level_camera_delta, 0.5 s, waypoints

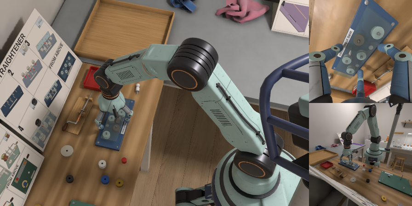R -101 1201 739, -1 100 0, -98 -1 22, 94, tips 0 -55 147, 47 27 146, -48 27 147. Base. Camera 1242, 4 83 56, 100 -4 0

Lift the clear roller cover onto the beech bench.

R500500500500500500485t500508500i492495500m506497500
